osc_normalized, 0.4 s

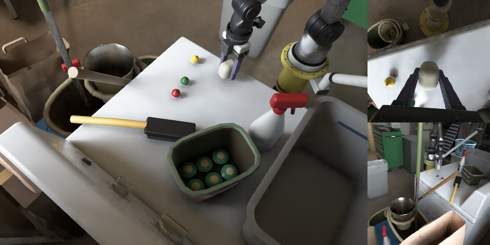R 338 100 957, 0 0 -100, -41 91 0, 44. Camera 591 666 1637, -11 -49 -86, -99 13 5

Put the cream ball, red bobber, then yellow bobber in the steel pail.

[0.136, -0.128, 0.146, -0.007, -0.034, 0.201, 0.03]
